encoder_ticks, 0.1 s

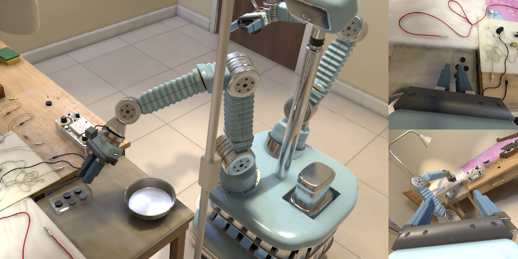R joints -15 -14 -8 118 65 81 103, 315 -61 889, -6 100 -7, 92 3 -39, 94. L joints 68 -16 7 110 141 -34 46, 212 678 702, 6 66 -75, 99 -10 -1, 18. Torso joints 175. Camera -572 1119 1568, 52 -59 -62, -71 -70 7
1881,1885,1960,3393,2793,2966,3216,94,2821,1864,2131,3305,3647,1665,2573,18,175

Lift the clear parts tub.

1881,1885,1960,3392,2793,2966,3217,94,2827,1876,2132,3308,3635,1680,2586,18,175
